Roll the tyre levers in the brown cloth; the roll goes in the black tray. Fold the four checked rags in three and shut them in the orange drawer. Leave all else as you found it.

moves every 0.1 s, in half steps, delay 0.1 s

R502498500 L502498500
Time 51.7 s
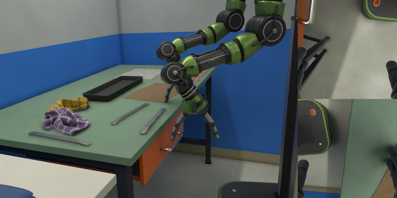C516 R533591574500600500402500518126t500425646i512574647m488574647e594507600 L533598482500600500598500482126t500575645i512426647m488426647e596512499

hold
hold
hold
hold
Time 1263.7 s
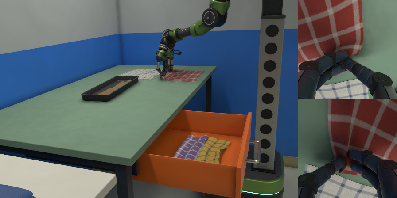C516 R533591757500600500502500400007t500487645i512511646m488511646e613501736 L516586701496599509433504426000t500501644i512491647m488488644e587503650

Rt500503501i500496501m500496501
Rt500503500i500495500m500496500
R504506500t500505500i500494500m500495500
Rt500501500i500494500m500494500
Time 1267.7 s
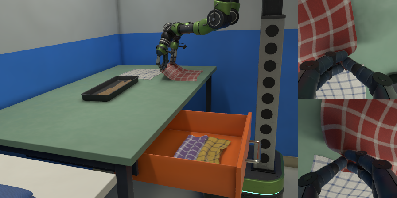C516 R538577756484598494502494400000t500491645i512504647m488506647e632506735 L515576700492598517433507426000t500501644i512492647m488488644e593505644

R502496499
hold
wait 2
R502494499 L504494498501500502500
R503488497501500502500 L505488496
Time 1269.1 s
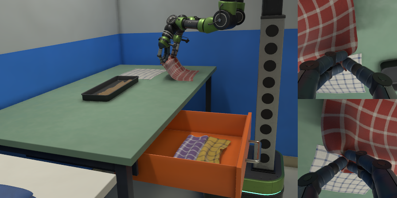C516 R540563753473596495502495400000t500491645i512504647m488506647e642507735 L517562697484596523433506426000t500501644i512492647m488488644e600506637

R511418489502500516500 L509416490510500513500m500509496
R507416491504500516500 L506416493507500512500i500519491
R506416493503500514500 L504416494507498512500
R502416495505500513500 L502416495505498513500
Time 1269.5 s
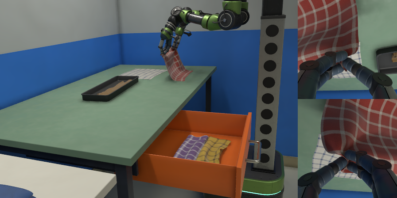C516 R541550752464593497503497400000t500491645i512504647m488506647e647507734 L519549696476593528432505426000t500501644i512492647m488488644e604507632

R500416496505502513500 L500416496505498513500
R498416496505502513500 L498416496505500511500
R491418499503502512500 L491418499505500511500
R482420503504500509500 L482422503505500511500
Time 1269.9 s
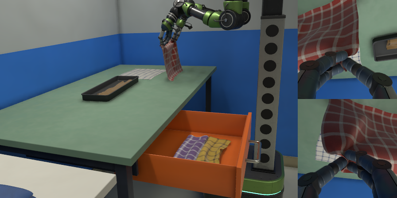C516 R541536751457590499502500400000t500491645i512504647m488506647e649507734 L518535695469590531433502426000t500501644i512492647m488488644e605507631

R467428509503500507500 L467430509504498509500
R453438513503500507500 L452438515503498507500
R444450517 L444450517
R443460519 L443460519502500504500
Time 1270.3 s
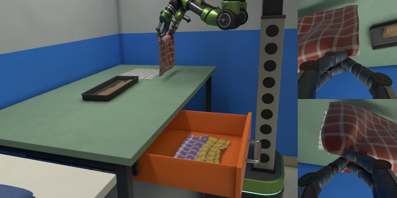C516 R536524752453588501502502400000t500491645i512504647m488506647e643507734 L514523697464588532433500426000t500501644i512492647m488488644e602507635

R449468517501500502500 L450468516
R460476514 L460474512
R473482509501500502500 L472482510
R483488505 L483488505
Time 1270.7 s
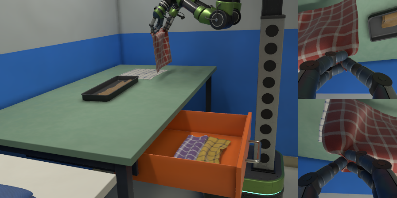C516 R526518755452588501502503400000t500491645i512504647m488506647e632506735 L504517700463587533433500426000t500501644i512492647m488488644e594506642

hold
R496496502 L498496501
L500498500
hold
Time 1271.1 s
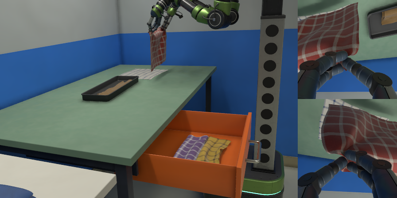C516 R525517756451587501502503400000t500491645i512504647m488506647e630505735 L502516700463587533433500426000t500501644i512492647m488488644e593505643

hold
hold
hold
hold
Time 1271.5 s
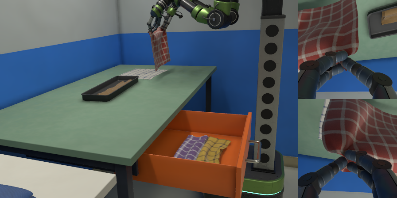C516 R524517756451587502502503400000t500491645i512504647m488506647e630505735 L502516700463587533433500426000t500501644i512492647m488488644e592505643

L504498498
hold
hold
hold
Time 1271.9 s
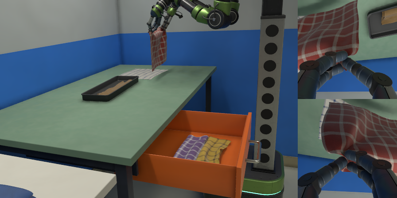C516 R524517756451587502502503400000t500491645i512504647m488506647e630505735 L502516700463587533433500426000t500501644i512492647m488488644e592505643

B500501500
L502498499 B500504500
B499509500
B498515500
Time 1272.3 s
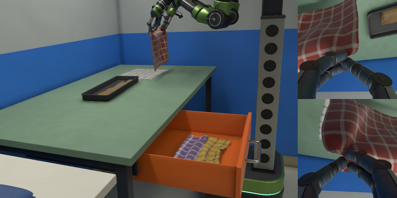C516 R524517756451587501502503400000t500491645i512504647m488506647e630505733 L502516700463587533433500426000t500501644i512492647m488488644e592505641

B498521500
B497527499
B496532499
B496537499
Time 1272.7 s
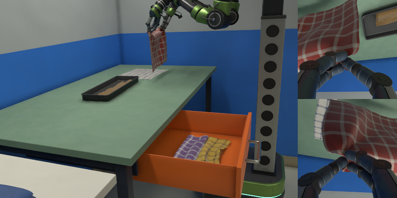C516 R522517748451587501502502400000t500491645i512504647m488506647e628505726 L500516692463587533433499426000t500501644i512492647m488488644e590505634

B496542500
B495546500
B495550499
B494555499
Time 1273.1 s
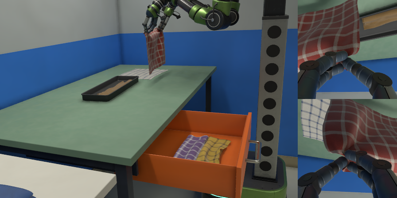C516 R517517731451587501502503400000t500491645i512504647m488506647e623505710 L495516676463587533433500426000t500501644i512492647m488488644e585505618

B494559499
B493561499
B493564499
B493567499
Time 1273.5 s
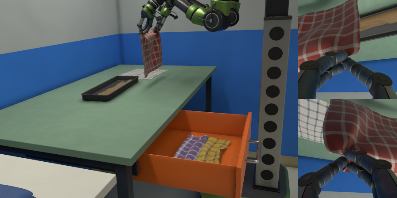C516 R511517708451587502501503400000t500491645i512504647m488506647e616505686 L488516653463587533433500426000t500501644i512492647m488488644e578505594

B493569499
B493570499
B493571499
B492572499
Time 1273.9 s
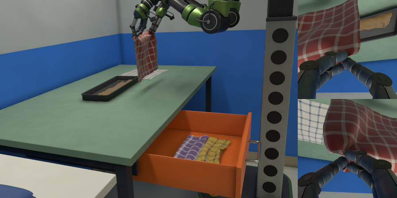C516 R501517677451587502501503400000t500491645i512504647m488506647e606505651 L479516621463587533432500426000t500501644i512492647m488488644e567505559

B492573499
B492573499
B493572499
B493570499
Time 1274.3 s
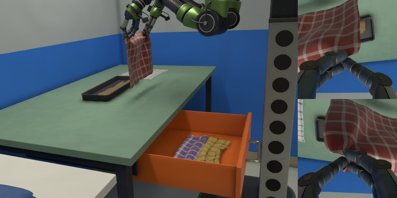C516 R494517651451587502501503400000t500491645i512504647m488506647e600505629 L471516596463587533432500427000t500501644i512492647m488488644e560505537

B493568499
B493566499
B493564499
B493562499
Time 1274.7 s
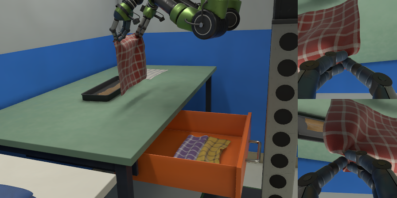C516 R484517620451587502500503400000t500491645i512504647m488506647e589505594 L461516565464587534432500427000t500501644i512492647m488488644e550505503

B494559499
B494555500
B495550500
B495546499
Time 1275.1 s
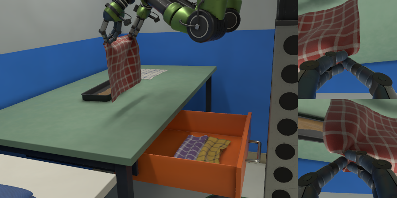C516 R478517599451587503500503400000t500491645i512504647m488506647e584505576 L455516544464587534432500427000t500501644i512492647m488488644e544505485

B496541499
B496536499
B497531500
B497527500
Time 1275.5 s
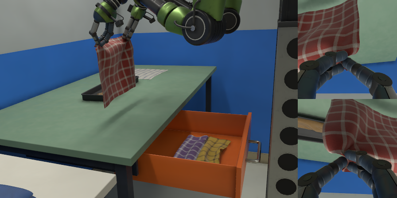C516 R473517582451587503500503400000t500491645i512504647m488506647e579505559 L450516527464587534432500427000t500501644i512492647m488488644e539505468

B498521500
B498515499
B499509500
hold
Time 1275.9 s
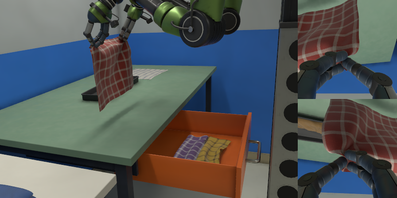C516 R470517573451587503500503400000t500491645i512504647m488506647e576505550 L447516518464587534432500427000t500501644i512492647m488488644e536505459

hold
hold
hold
hold
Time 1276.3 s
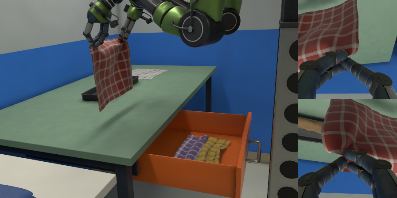C516 R470517573451587502500503400000t500491645i512504647m488506647e576505549 L447516518464587534432500427000t500501644i512492647m488488644e536505458

hold
hold
hold
hold
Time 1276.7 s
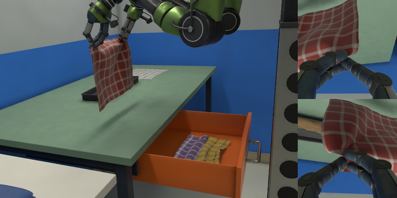C516 R470517572451587502500503400000t500491645i512504647m488506647e576505549 L447516517464587534432500427000t500501644i512492647m488488644e536505458

hold
hold
hold
hold
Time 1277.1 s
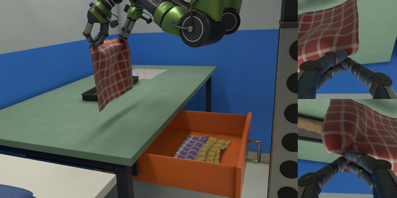C516 R470517573451587502500503400000t500491645i512504647m488506647e576505549 L447516517464587534432500427000t500501644i512492647m488488644e536505458

hold
hold
R500502500 L500502500
R497506499 L497506499
R495514498 L495516498
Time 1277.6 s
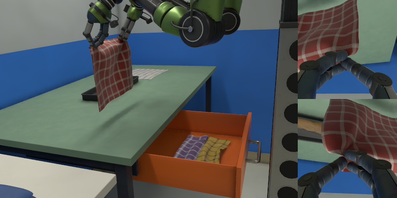C516 R470518573451587502500503400000t500491645i512504647m488506647e576505549 L447516517464587534432500427000t500501644i512492647m488488644e536505458

R490520498 L490526498
R488532497499500503500 L489538496
R488542497 L489548496499500503500
R498554494 L498558494
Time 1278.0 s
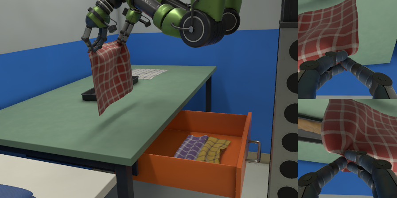C516 R468521572451587502500502400000t500491645i512504647m488506647e575505549 L445521517464587534432500427000t500501644i512492647m488488644e536505458

R509560492 L509562492
R525560487499502498500 L525562487500500500500
R537556484 L539558483499500498500
R547552482498500496500 L546552480498500496500
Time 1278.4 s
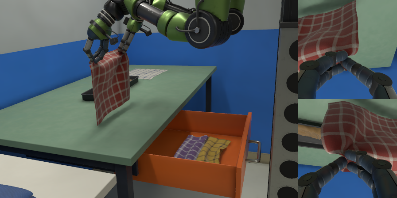C516 R469531571451587502499502400000t500491645i512504647m488506647e579506549 L446531516463587533432499427000t500501644i512492647m488488644e540506454

R550550480 L550548478498500496500
R552548479498500496500 L551548478498500496500
R552548479498500494500 L552548479498500494500
R551548478498500494500 L552548479498500494500
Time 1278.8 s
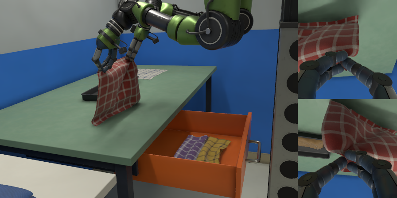C516 R477540568453588501499501400000t500491645i512504647m488506647e587507549 L454540512465588532432499427000t500501644i512492647m488488644e546507449

R550550478497498493500 L550550480497500493500
R550552478497498493500 L550550478497502493500
R550550480497498493500 L550550478497502493500
R550550480497500493500 L550550478497502493500
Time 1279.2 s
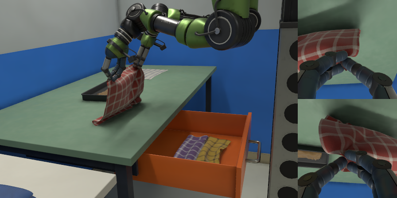C516 R485548565456590500500500400000t500491645i512504647m488506647e595507549 L462548509468590531431501427000t500501644i512492647m488488644e551506444

R550550480498500494500 L550550480499500494500
R550550480498500494500 L550552478499500492500
R550552480497500493500 L550552478497500493500
R550550480497498493500 L550550478497500493500
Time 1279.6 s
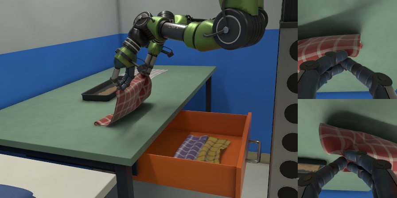C516 R493556561459591498500498400000t500491645i512504647m488506647e601506549 L470557506472591530431503428000t500501644i512492647m488488644e555506439

R550552478496498491500 L550550480497500493500
R550550480496498491500 L550550478496502491500
R550548480495500489500 L550548480495502489500
R548546481497500488500 L548546479495502489500
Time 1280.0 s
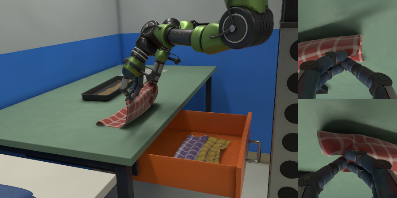C516 R501565558464593496501496400000t500491645i512504647m488506647e607505550 L478565503476593528431504428000t500501644i512492647m488488644e558505434

R544542481497498488500 L544542481495500489500
R539536483496498491500 L537536484496500491500
R531530486497498493500 L531530486497500493500
R522522490498500494500 L525522491
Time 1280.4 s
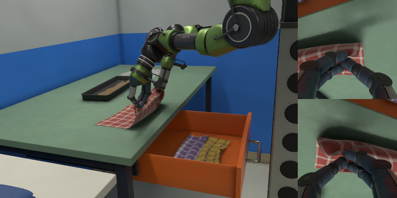C516 R508572555469595494501494400000t500491645i512504647m488506647e610505551 L485572500482595526431506428000t500501644i512492647m488488644e560504432

R515514494 L517514493498500496500
R510506498
L504502498
hold
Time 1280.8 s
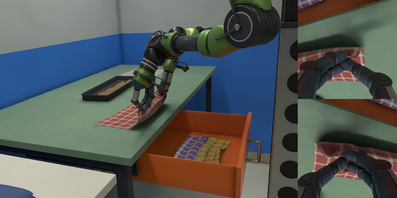C516 R510574554471596494501493400000t500491645i512504647m488506647e611504551 L487574499484596525431507428000t500501644i512492647m488488644e560504430

R502500499
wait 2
R499502503 L499502503500502500500
R498504505499502498500 L495504504499502498500
R496510511496504495500 L490510511498504496500
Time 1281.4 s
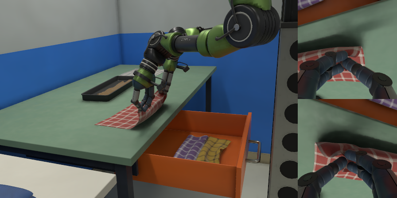C516 R510575554471596493501493400000t500491645i512504647m488506647e611504551 L487575499484596525431507428000t500501644i512492647m488488644e560504430

R493516514495506493500 L481516517498506494500
R489522520494508492500 L475524524497506493500
R485526522493508490500 L471526528495508493500
R482528523494506487500 L469528529494506492500
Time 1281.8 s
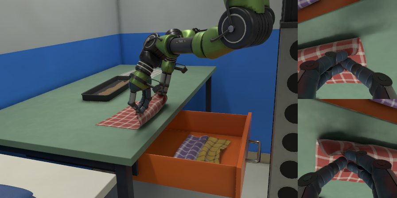C516 R509577557475596492497491400000t500491645i512504647m488506647e608505550 L484578502488596524429508430000t500501644i512492647m488488644e558505435

R479528522494504487500 L466528528495506489500
R476528521494502487500 L463528525494504487500
R474528520494500487500 L462528523494502487500
R472528516494500487500 L465528520494500487500
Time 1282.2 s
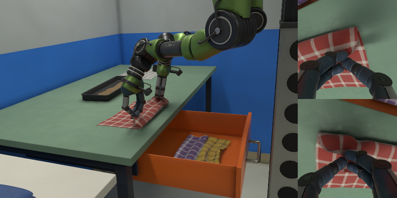C516 R506582561481598489494487401000t500491645i512504647m488506647e600506549 L478583506495598521427511432000t500501644i512492647m488488644e551506443

R475526513496498486500 L470526517494500487500
R482522510497498488500 L479520511495500489500
R489514505 L487514506496500491500
R494508502498500494500 L494508502
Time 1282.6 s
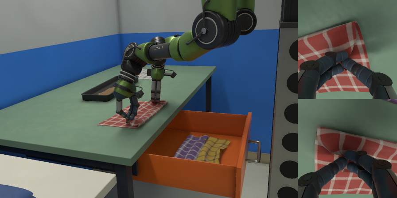C516 R502587563489598486494485401000t500491645i512504647m488506647e591507549 L474587509502598518428514432000t500501644i512492647m488488644e544506451

R500502500499500498500
hold
hold
hold
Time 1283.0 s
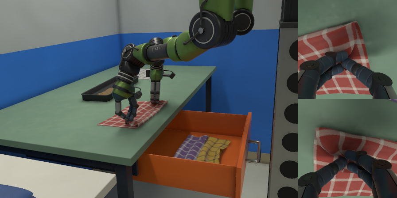C516 R501587563490598485494485401000t500491645i512504647m488506647e589507549 L473588509503598517428514432000t500501644i512492647m488488644e542506452

Rt500520489 Li500518492
R500500500t500512493i500492494m500491494 Lt500493495i500510495m500504499
Rt500496498i500508498m500507498 L501498497t500511500i500495499m500494501
Rt500484501i500519500m500518500 Lt500523502i500485500m500488502
Rt500481502i500521501m500520501 Lt500524502i500482500m500487502
Rt500486502i500515501m500514501
